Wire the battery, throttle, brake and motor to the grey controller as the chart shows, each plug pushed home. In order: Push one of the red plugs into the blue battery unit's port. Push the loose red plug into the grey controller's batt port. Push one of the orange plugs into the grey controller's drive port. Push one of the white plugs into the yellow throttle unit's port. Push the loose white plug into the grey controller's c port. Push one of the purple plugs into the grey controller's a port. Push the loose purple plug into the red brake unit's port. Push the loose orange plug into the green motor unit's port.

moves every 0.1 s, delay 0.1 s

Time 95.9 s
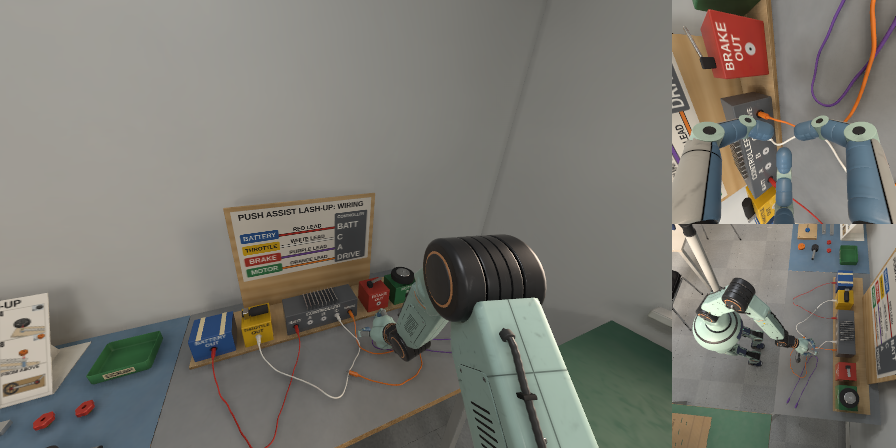C523 R536658394482568571463562431026t500479633i518510633m482511632e546539308 E481523

R554500498483527500500
R550500498485527500500
R548500499487526499500
R549500499488527497500
R552501499489529495500
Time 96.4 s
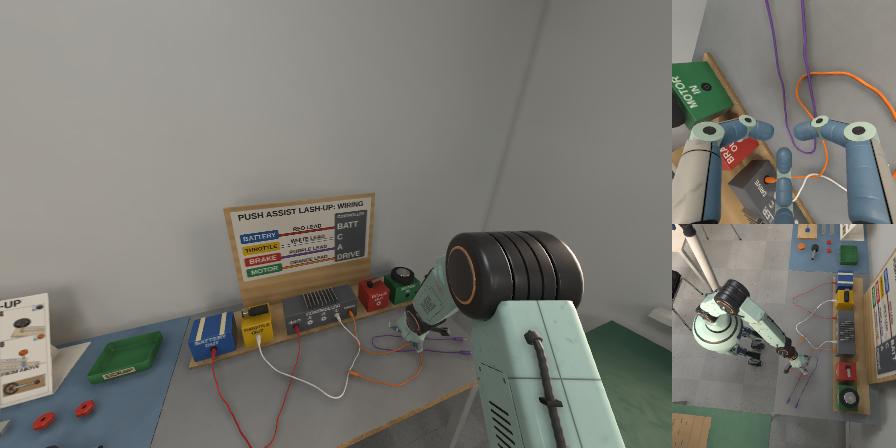C523 R562659391508585552433543440026t500479633i518510633m482511632e551538306 E481523

R554502499490530494500
R553504499492530493500
R554506499493530492500
R557509498494529491500
R552515498495526491500
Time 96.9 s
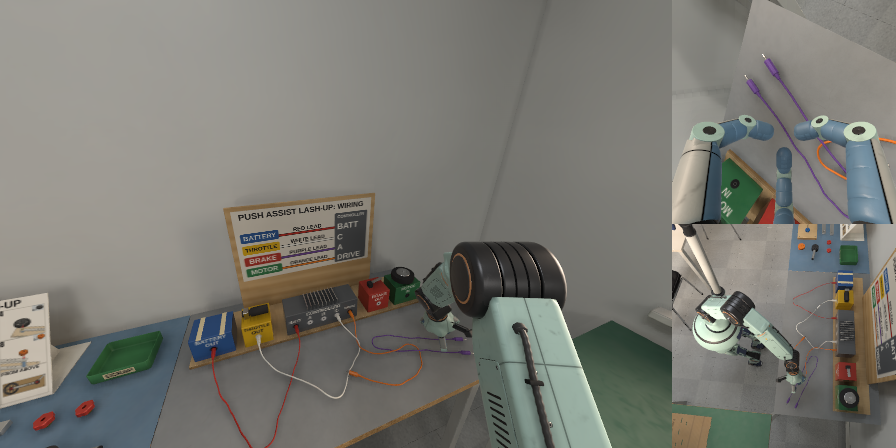C523 R591661389536590524413542475026t500479633i518510633m482511632e557546314 E481523

R539523499496520493500
R524525500496513495500
R510523500497506497500
R502516500498502498500
R500508500
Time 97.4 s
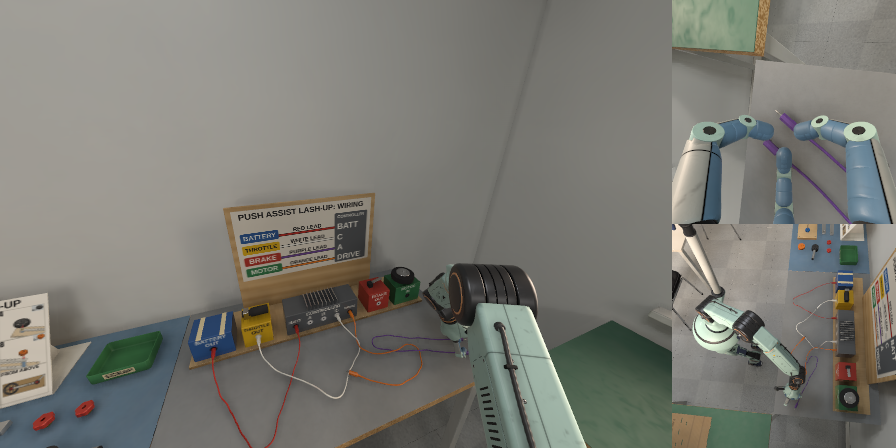C523 R613672388551586498414551503026t500479633i518510633m482511632e564562325 E481523

R500504500
hold
hold
hold
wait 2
R501501501
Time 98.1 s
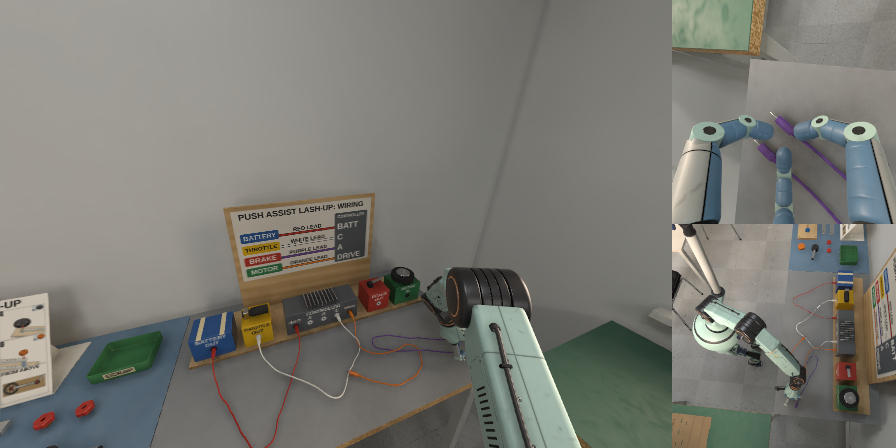C523 R613675388552585498415552503026t500479633i518510633m482511632e564564326 E481523

R502502502500501500500
R503504502
R503504502500501500500
R503504501
R503504502500501500500
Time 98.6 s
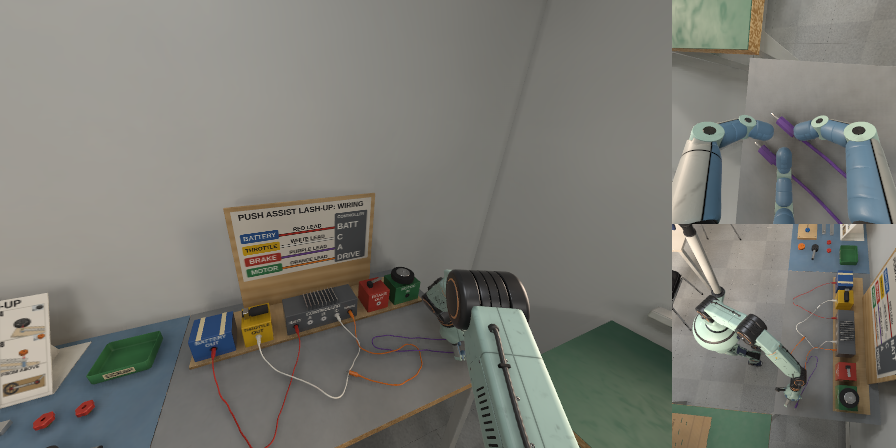C523 R614676388552585497415552505026t500479633i518510633m482511632e565566327 E481523

R504504502
R503505502
R501506501
R500505500
R500504500
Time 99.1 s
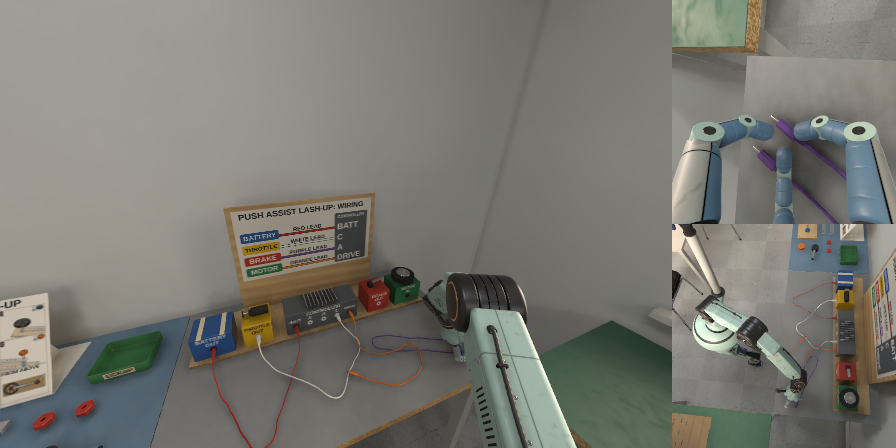C523 R615679389552585496415552505026t500479633i518510633m482511632e566569328 E481523

R500504500
R500503500
R500502500
R500502500
R500503500
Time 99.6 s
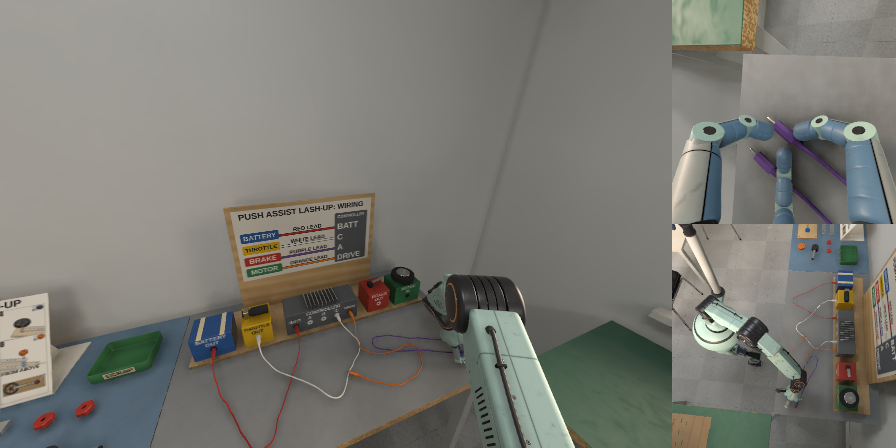C523 R615680389552585496415552505026t500479633i518510633m482511632e566570328 E481523

R500500500i500501500
hold
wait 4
Rt500505500i496498501m504498501
R500500500501501501500i496498500
Rt500505500i496497500m504498500
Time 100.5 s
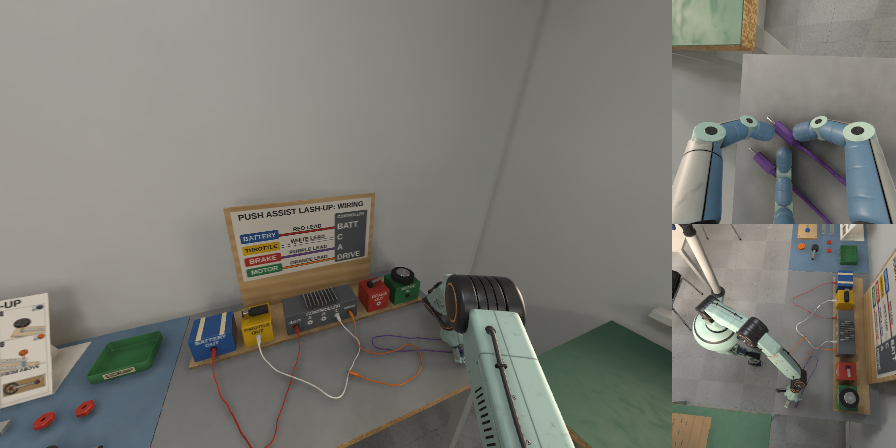C523 R615680389552586496415552505021t500482633i516509633m483510633e566570328 E481523

Rt500504500i495497500m505497500
Rt500504500m505497500
Rt500499500i499500500m505497500
Rt500500499i497499498m502499498
Rt500502498i494497495m504498496
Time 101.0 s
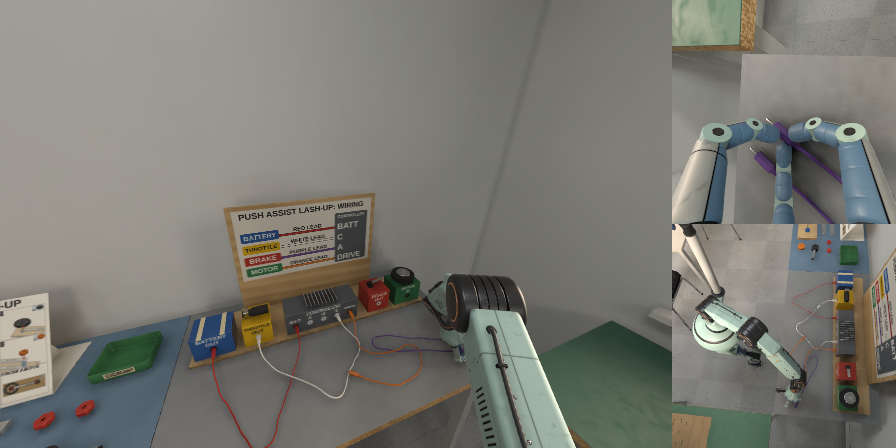C523 R615680389551586497414551506012t500485633i513507634m488506634e566569328 E481523

Rt500502499i496498497m502499497
Ri496498497m504499497
Ri495498497
R500499500t500502499i493497496m506498496
R500496500t500503498i492497495m507498495
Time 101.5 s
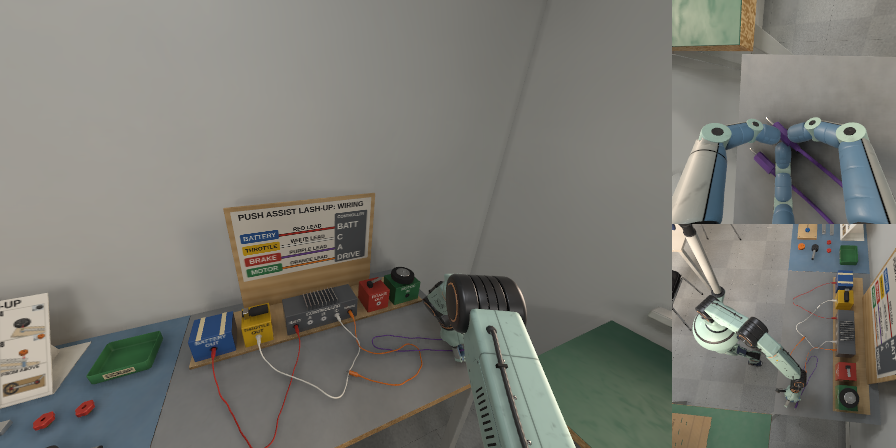C523 R615680389551586497414551506011t500487631i513506633m488506633e566569328 E481523

R500490500501500500500m508498495
R500483500502500499500t500502500
R497476500502499500500t500500501i491498495
R489469502503495502500
R478467504504490503500
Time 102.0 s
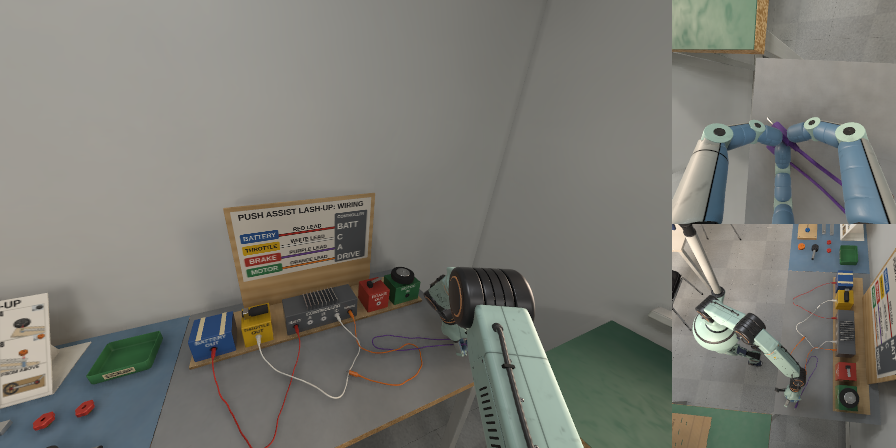C523 R614671389551586500414551506009t500489630i512506633m488505632e565564326 E481523

R463471508504484504500i491498494
R452478511504480506500t500501500i490498494m510498494
R447483512505478506500t500502499i489497492m511498493
R446487512505476506500i488497492m512497493
R445490511506474506500
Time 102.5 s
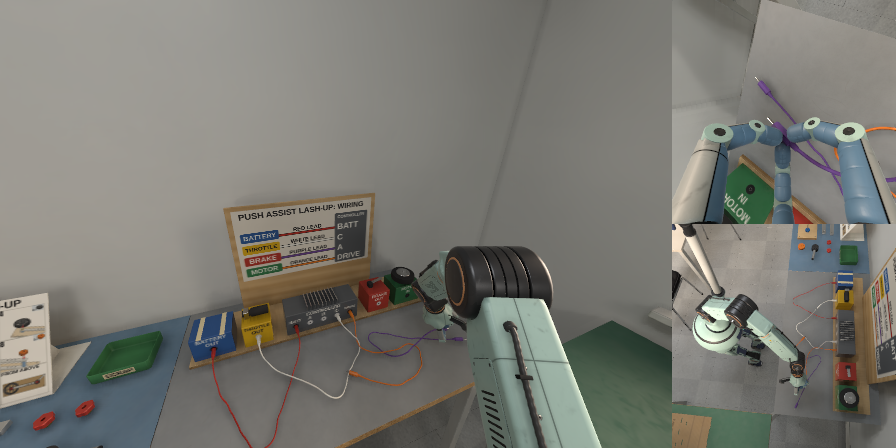C523 R590658395539589524412544480009t500489630i512505633m487505632e556548316 E481523

R446492510506474505500
R444494509507474504500t500501500i487497491m512498492
R444496507508474503500
R443498504509473503500i487498491
R450499501508476502500
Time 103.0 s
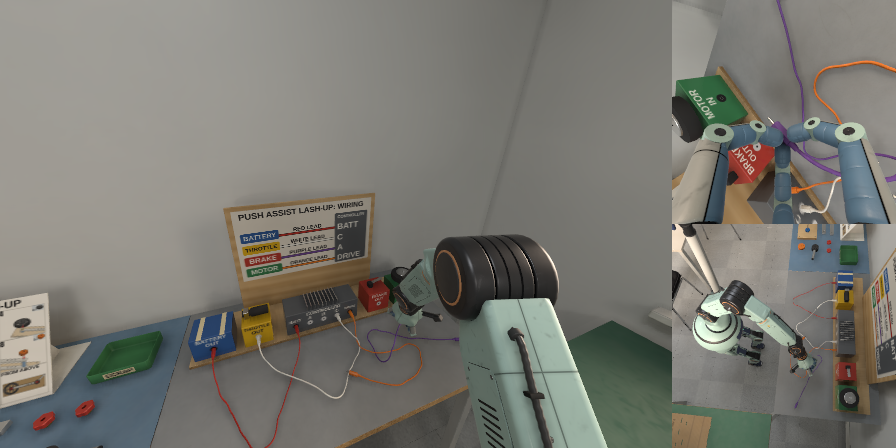C523 R560655400515586548428543445009t500490630i512505633m488505633e548540309 E481523

R467500500506484501500t500500501
R480501499504491501500
R485503498502494501500t500499501i488498492m511499493
R485503498502494501500t500497502i490499493m509500494
R485502499503494500500m510500494
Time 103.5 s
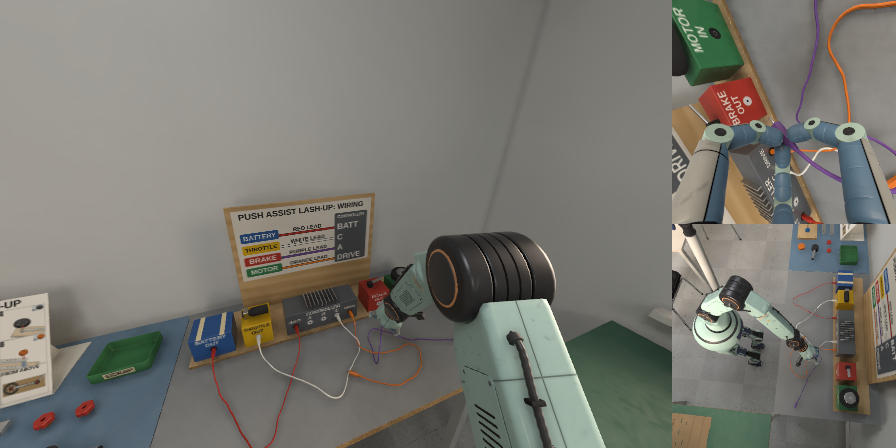C523 R544654400501582557442547433009t500490630i512506633m488505633e545538307 E481523

R485501499503494500500i489499493m511499493
R486501498503494500500
R481502497504492499500
R464503495507486499500
R450505493510481499500i490499494
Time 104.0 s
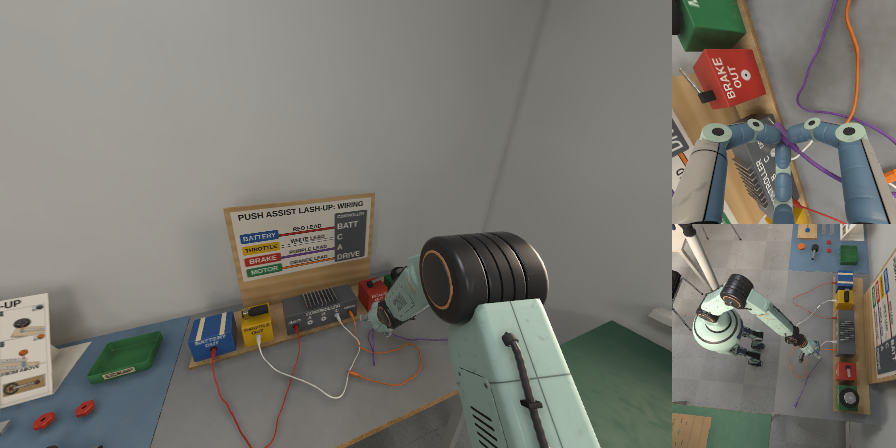C523 R534655400492578562453552429010t500487632i512506632m488506632e543538306 E481523

R444507490511479498500t500501500
R444508489511479497500i489498493m512498493
R444509489511480498500t500502499i487498492m513498492
R444511490511482498500t500503499
R444514493511484498500m512498493
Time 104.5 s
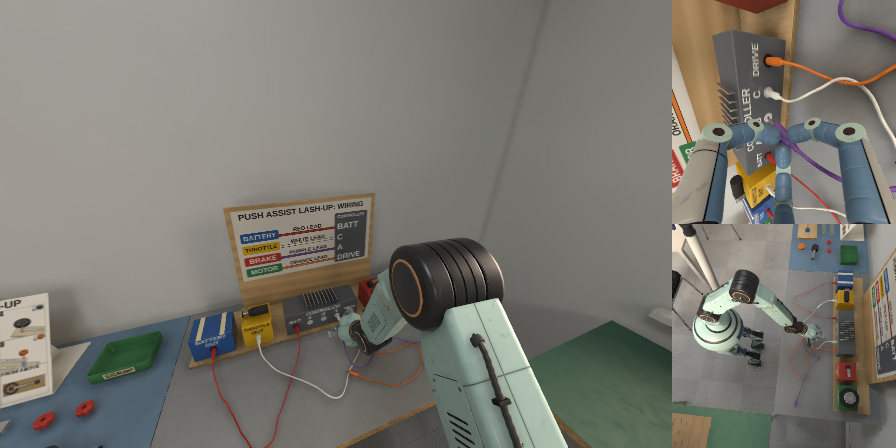C523 R503659394470565570483568429010t500488632i512506632m488506632e534542308 E481523

R448517498510486499500t500502499
R461520508508490500500m512498492
R474522515507493500500
R486518515
R494513512502499500500
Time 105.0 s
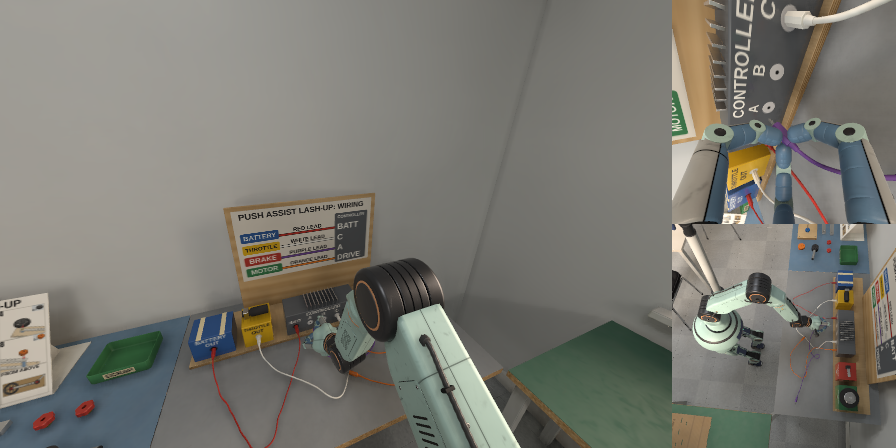C523 R482667396458555572497578438009t500489631i512506633m488507633e523555316 E481523

R498506507t499500500
R500502503501500501500
hold
R500501500
hold
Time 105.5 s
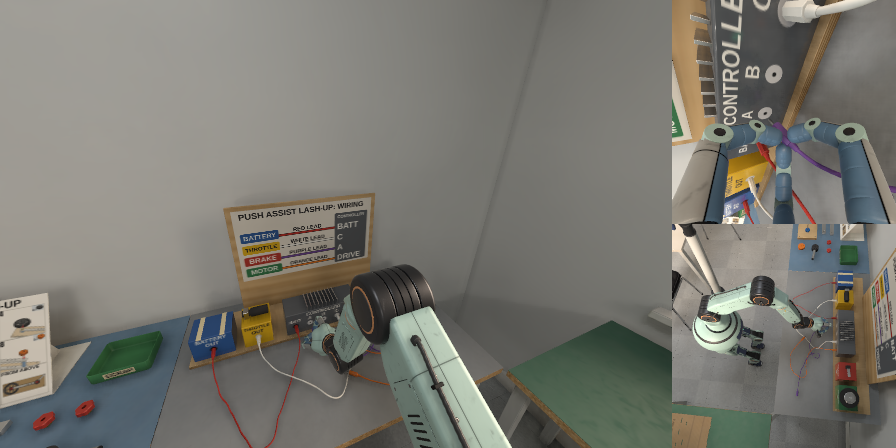C523 R480671400457554573497580440009t500489631i512506633m488506633e522560319 E481523

hold
hold
R498501503
R496501505m513498492
R495502505t500499501
R495502505
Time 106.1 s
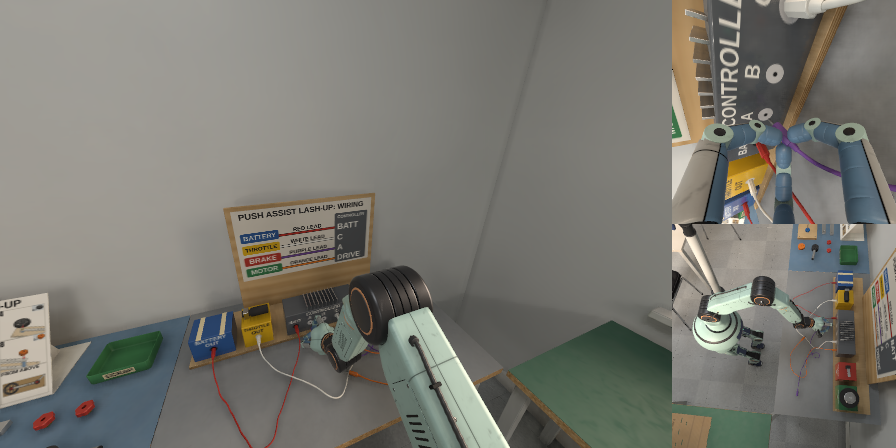C523 R479671401457554573497580440009t500489631i512506633m488506633e522560319 E481523

R496502504
R497501504
R498501503
R498501503
R498500503
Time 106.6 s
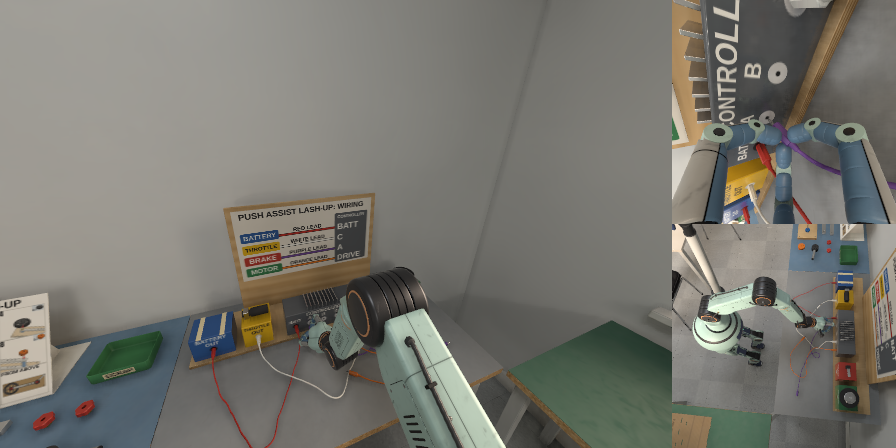C523 R477672403457554573497580440010t500488631i512506633m488507633e521562320 E481523

hold
hold
hold
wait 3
R500499500
R501499499
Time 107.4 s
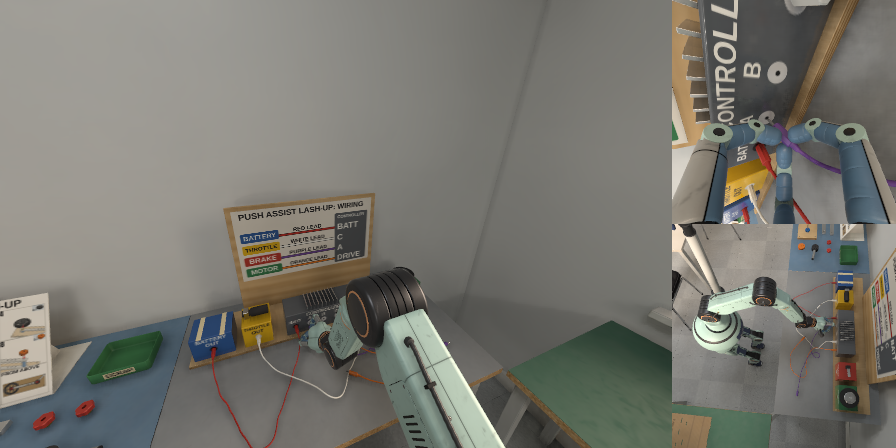C523 R477672404457554573497580440010t500488631i512507633m488507633e520563320 E481523

R502498499
R502498500
R501499501
R500500502
R500500503
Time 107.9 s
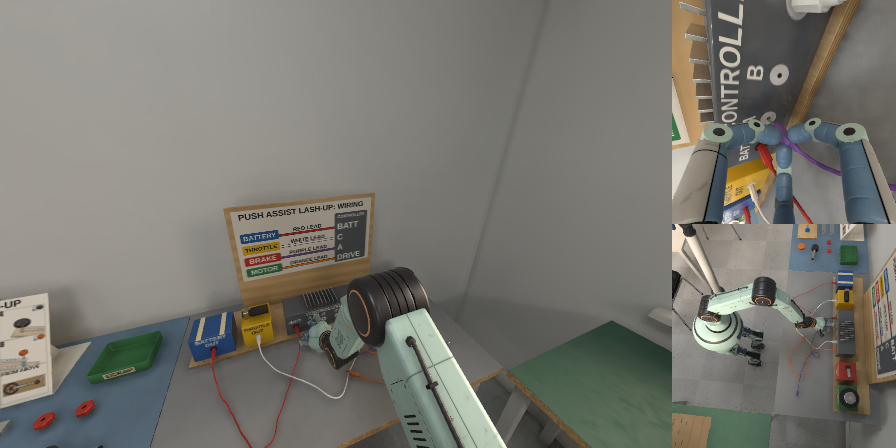C523 R478672404457554573497580440010t500488631i512506633m488507633e521562320 E481523

R499500503
hold
R499499502
hold
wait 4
R500497501505502501500
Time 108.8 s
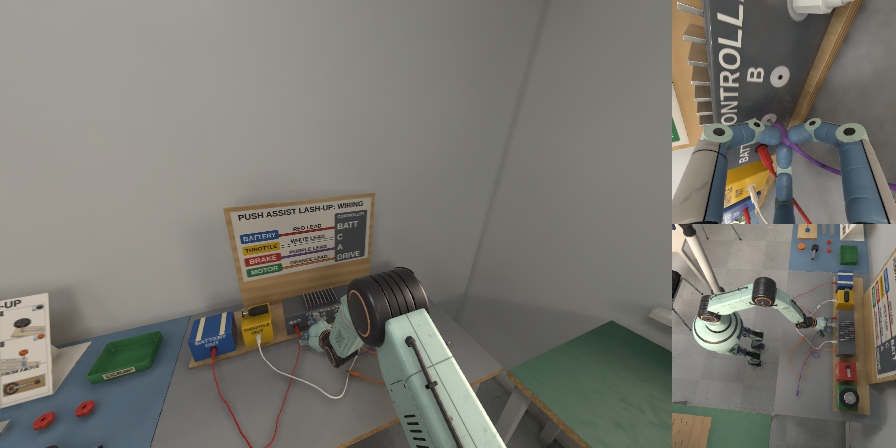C523 R478672404457554573497580440010t500488631i512507633m488507633e521562320 E481523

R500495501510503503500
R500494501512503504500t500504497i490494493m509494493
R501494500511503504500
R500502500497499499500
hold
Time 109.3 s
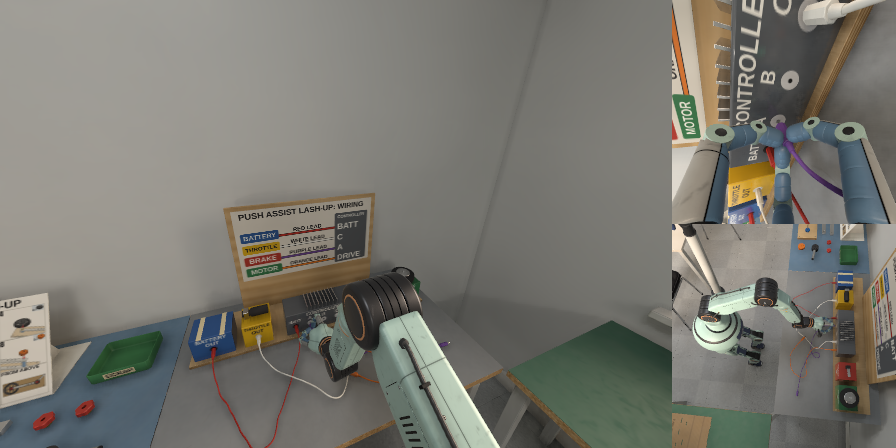C523 R478670404458541581491587451008t500491629i512504632m488505632e519565321 E481523

hold
R499501500i489497493
hold
R500499500501501501500
R500497500506502502500
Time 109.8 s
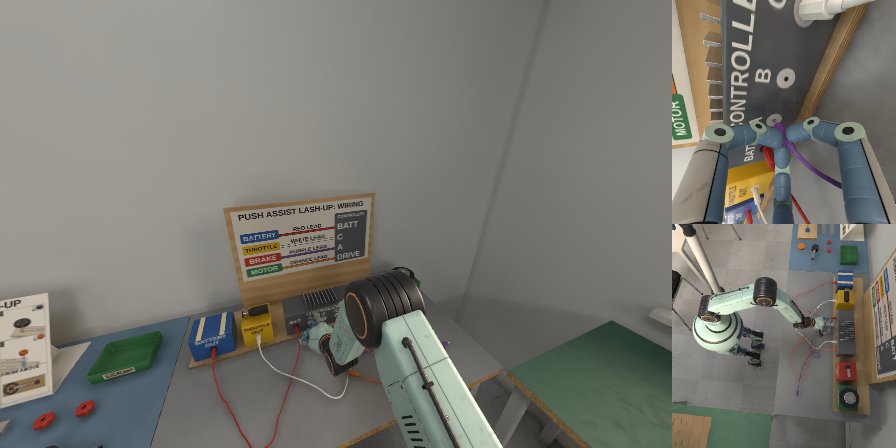C523 R478670404458546578493585447008t500490629i512504632m488505632e520564320 E481523

R499495500508502503500
R499496501505502502500
R500498501
hold
Rm511498493
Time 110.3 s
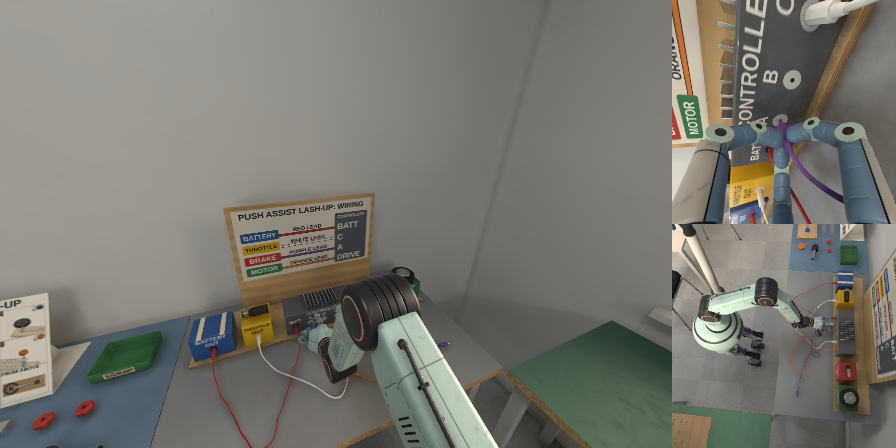C523 R478669404459538583490588454008t500491629i512505632m487504632e519565321 E481523

hold
hold
Rt500503498i487494490m514496491
R499501501t500508495i481491485m519493486
R499502502i481491484m519493485
